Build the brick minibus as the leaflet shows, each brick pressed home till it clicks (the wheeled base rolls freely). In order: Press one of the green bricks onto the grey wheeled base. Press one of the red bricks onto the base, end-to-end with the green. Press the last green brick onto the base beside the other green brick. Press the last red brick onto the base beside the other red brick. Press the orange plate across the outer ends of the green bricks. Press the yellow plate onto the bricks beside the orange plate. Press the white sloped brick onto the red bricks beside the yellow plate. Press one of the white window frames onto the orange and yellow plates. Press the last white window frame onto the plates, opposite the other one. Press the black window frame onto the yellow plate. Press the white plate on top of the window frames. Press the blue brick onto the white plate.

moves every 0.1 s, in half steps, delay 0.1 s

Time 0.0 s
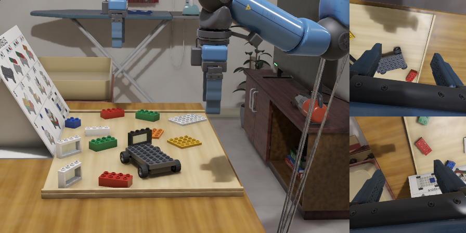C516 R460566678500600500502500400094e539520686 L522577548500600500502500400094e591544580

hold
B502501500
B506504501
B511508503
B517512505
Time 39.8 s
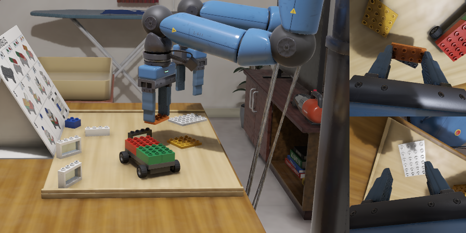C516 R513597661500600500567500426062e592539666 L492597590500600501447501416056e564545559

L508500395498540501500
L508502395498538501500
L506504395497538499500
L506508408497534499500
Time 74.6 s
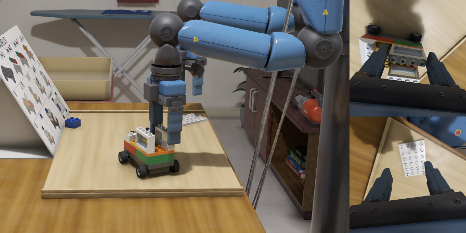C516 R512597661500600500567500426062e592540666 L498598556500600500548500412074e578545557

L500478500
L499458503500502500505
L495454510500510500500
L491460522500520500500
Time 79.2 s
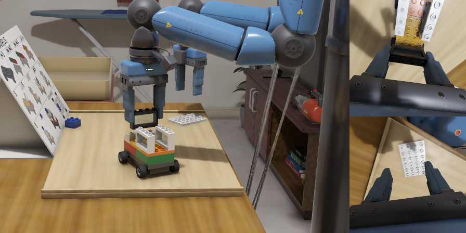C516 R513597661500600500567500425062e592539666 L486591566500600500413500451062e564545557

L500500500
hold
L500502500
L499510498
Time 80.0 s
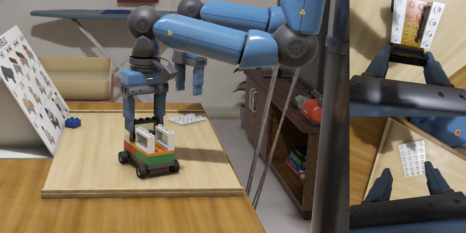C516 R513597661500600500567500426062e592539666 L486596565500600500412500452062e565545557

L500514500
L502514499
L502516499499500498500
L502518499
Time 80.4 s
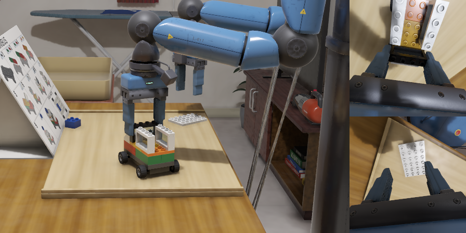C516 R513597661500600500567500426062e592539666 L486598565500600500412500452063e565545557

L504520499
hold
hold
L502510499
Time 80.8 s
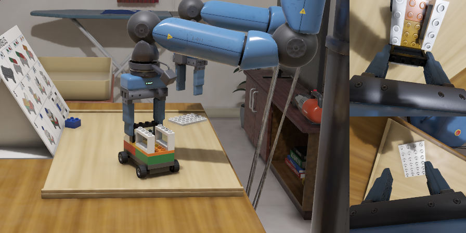C516 R513597661500600500567500425062e592539666 L486598565500600500412500452062e564545557

L502502499500500500512
L502498499
hold
hold
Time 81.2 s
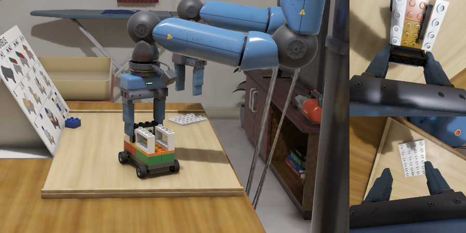C516 R512597661501600500567500426062e592540666 L486598565500600500412500452063e565545557

hold
hold
R500504500 L499496498
R498518494 L497478499
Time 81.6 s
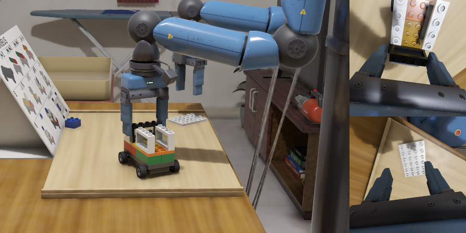C516 R513597661500600500567500425062e592539666 L486597565500600500412500452074e565545557

R498534490 L499458498
R498542488 L505452485
R498546488 L513458467
R500540487 L520470445
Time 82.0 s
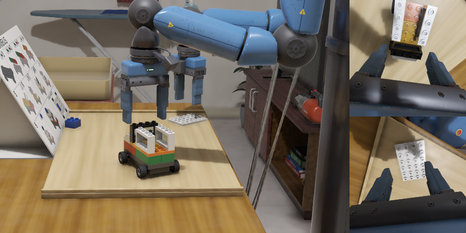C516 R512604659501600500567500425062e591540667 L486589563500600500412500452074e565545557

R500530487 L526480426
R499516492 L533490406
L538496392
R500500500 L542500384
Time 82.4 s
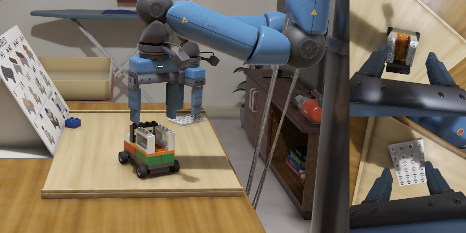C516 R512610657501600500567500426062e590540669 L493585545500600500412500452074e569545557

L542502384
L540504385
L539504387
L533504400
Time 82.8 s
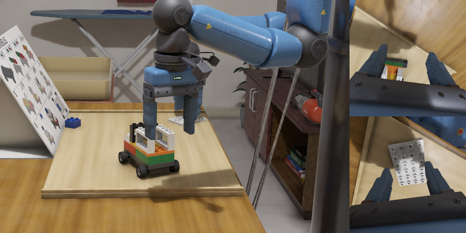C516 R512610657500600500567500425062e590540668 L502585519500600501412500452074e570545557

L529506417
L522506438
L514502456
L507502478
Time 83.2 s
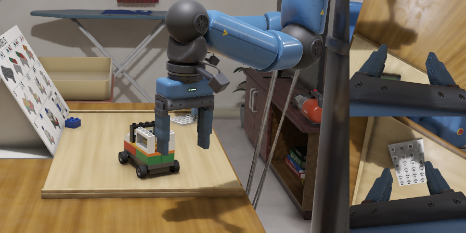C516 R512610657500600500567500425062e590540668 L507586503500600500412500452074e567545554

hold
L500500500500500500500
hold
R499502498
R500508496500502500500
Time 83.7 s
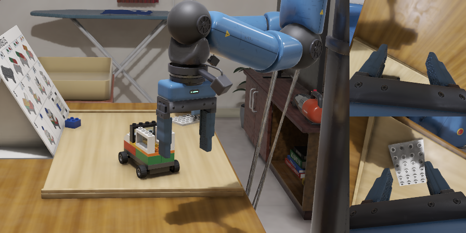C516 R512610657500600500567500425062e590540669 L508587501500600500412500452074e566545553

R502514493
R500516496
R499516498
R500514500
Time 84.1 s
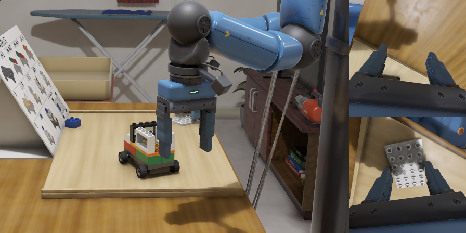C516 R512613656500600500566500425062e589540669 L508587501500600500412500452074e566545553

R500508500498500501483
R500504500
hold
hold
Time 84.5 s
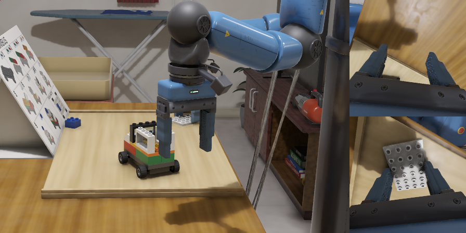C516 R512615656500600500566500425062e589540669 L508587501500600500412500452074e566545553

hold
hold
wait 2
R496480484500508500500
R494460466500518500500
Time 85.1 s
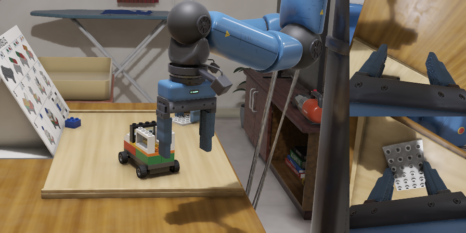C516 R512615656500600500565499424056e589540669 L508587501500600500412500452074e566545553

R489452447500528500500
R484452429500536500500
R479456410500546500500
R476460396499554498500
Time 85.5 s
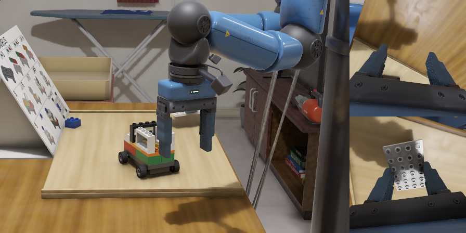C516 R509604642499600500545501411056e584541673 L508587501500600500412500452074e566545553

R476462390497558499500
R477464387498558501500
R477466387500558500500
R477466387499558498500
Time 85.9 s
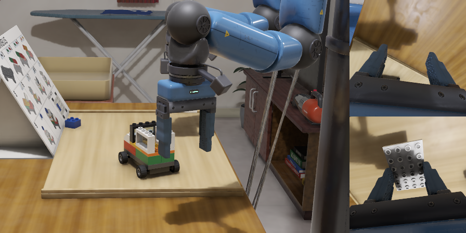C516 R503596618499600501503501400056e568545670 L508587501500600500412500452074e566545553

R475468388497558499500
R475470388498558501500
R476474390498558501500
R476476390498558501500
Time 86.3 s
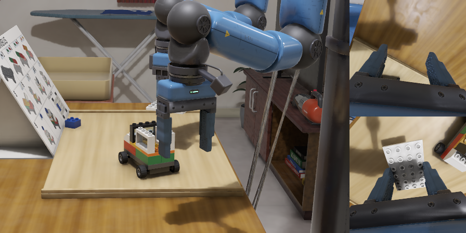C516 R498589593500600501460500408056e552544654 L508587501500600500412500452074e566545553

R476482390498558501500
R476488391498556501500
R479496405500550500500
R484504423498542501500
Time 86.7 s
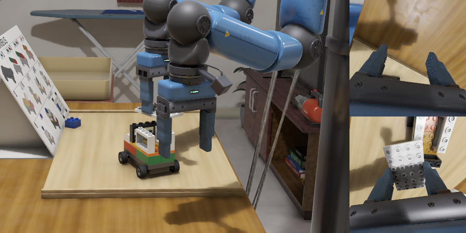C516 R493586569500600501425500434056e540538635 L508587501500600500412500452074e566545553

R487512443498532501500
R490514463498522501500
R496508482
R500502496
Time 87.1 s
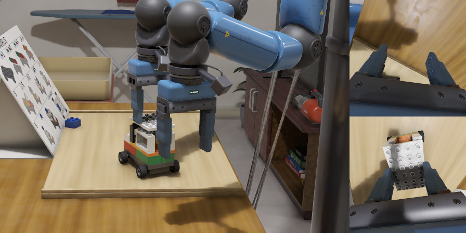C516 R490589557500600501413500451056e534531624 L508587501500600500412500452074e566545553

R500500500500500500500
hold
R500500500
hold
R500502500
R500506500
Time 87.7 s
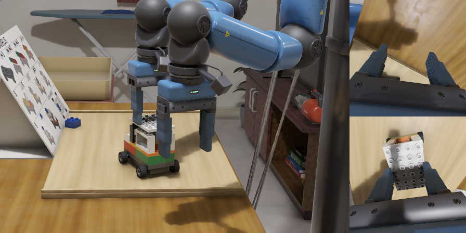C516 R490589557500600500412500452056e534531624 L508587501500600500412500452074e566545553

R500510500
R500512500
R500510500
hold
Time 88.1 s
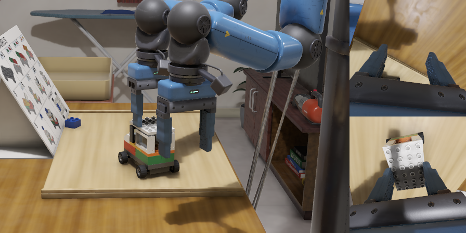C516 R490590557500600500413500452056e534531623 L508587501500600500412500452074e566545553

R501508502
hold
R501510502
R501518504
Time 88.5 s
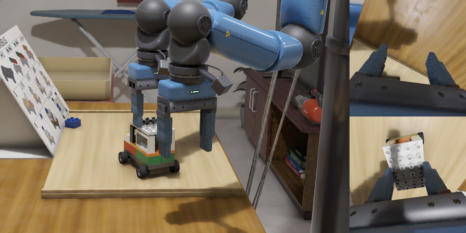C516 R490590557500600500413500452056e534531624 L508587501500600500412500452074e566545553

R502528506502500499500
R500536506
R503540507503500497500
hold
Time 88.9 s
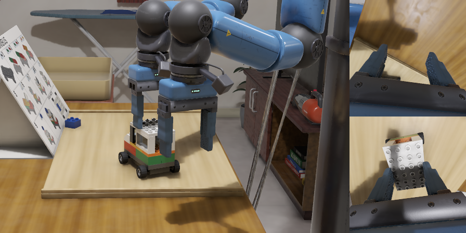C516 R490591557499600500413500452056e534530623 L508586501500600500412500452074e566545553

R501538508
hold
hold
hold
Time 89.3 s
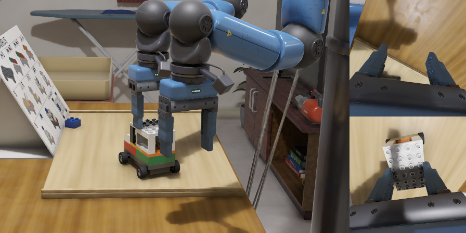C516 R490591556500600500413500451056e534530623 L509586501500600500412500452074e566545553

hold
hold
hold
hold
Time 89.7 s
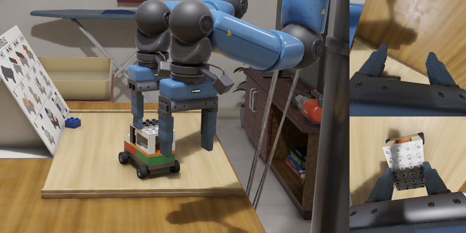C516 R490591556500600500413500451056e534530623 L509586501500600500412500452074e566545553

hold
R500518506502500499500
R498502505502500499510
R499498503
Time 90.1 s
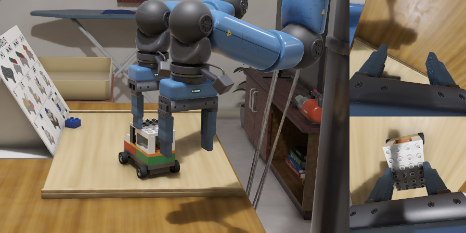C516 R490591557500600500413500451056e534531623 L508587501500600500412500452074e566545553

hold
hold
hold
hold
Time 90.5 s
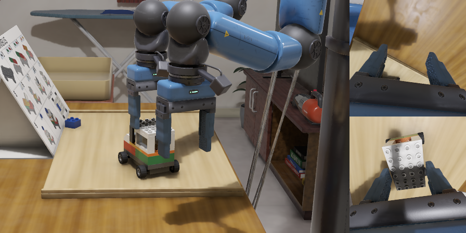C516 R490591557500600500413500451066e534531623 L508587501500600500412500452074e566545553

R499498503
R490488512500498500500
R480478527500494500464
R471478543498490501500
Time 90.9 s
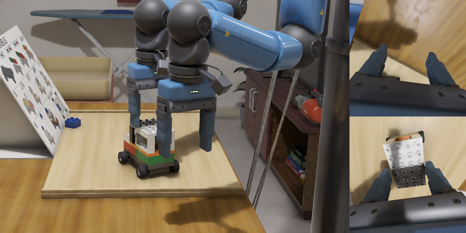C516 R489590558500600500413500451066e534531624 L508587501500600500412500452074e566545553

R462486557500486500500
R448498573500484500500
R437506583500480500500
R435516588500478500500
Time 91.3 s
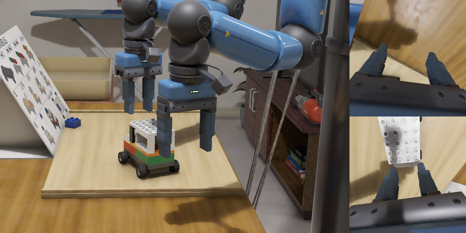C516 R481586570500600500418500442031e532534631 L508587501500600500412500452074e566545553

R436520586501480502500
R437524588503480501500
R437526588502478499500
R437528588500478500500
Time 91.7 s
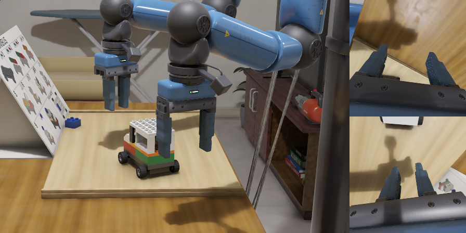C516 R466591590500600500429500430030e529536639 L508587501500600500412500452074e566545553

R437528588501480502500
R435528588501480502500
R434528587500478500500
R436528586500478500500
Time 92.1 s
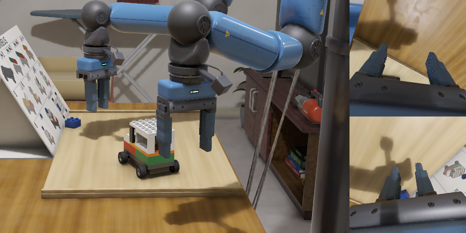C516 R452597610500600500441500419030e523535646 L508587501500600500412500452074e566545553

R438528585501480502500
R447526575501482502500
R457524561500486500500
R466520547500490500500
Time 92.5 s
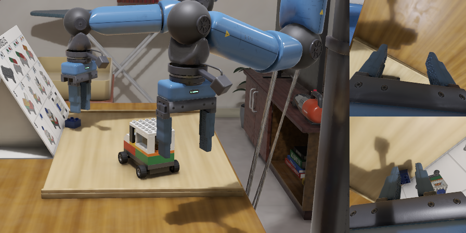C516 R439604628500600499454500411030e514531651 L508587501500600500412500452074e566545553

R476516533503492501500
R489508515
hold
hold
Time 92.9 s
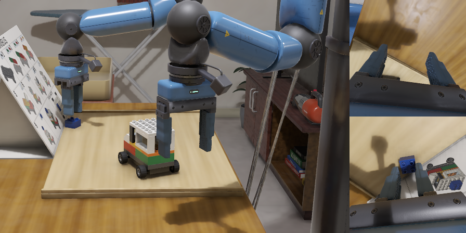C516 R433607636500600500460500408030e508527652 L508587501500600500412500452074e566545553

hold
hold
R500512500
R500524500
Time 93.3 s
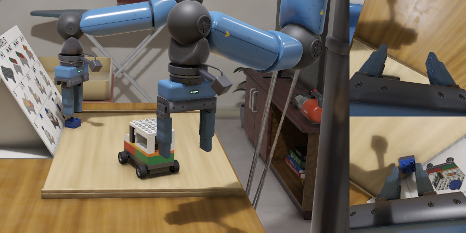C516 R433607636500600500460500408030e508528652 L508587501500600500412500452074e566545553

R499522498
R499516498498502501483
R500508500
R501502502500500500500
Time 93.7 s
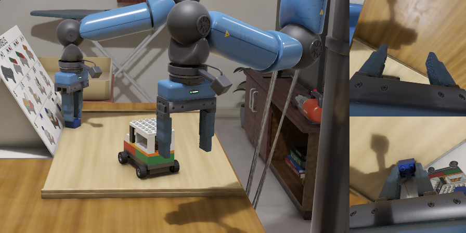C516 R433612636500600500459500409030e507526652 L508587501500600500412500452074e566545553

hold
hold
hold
hold
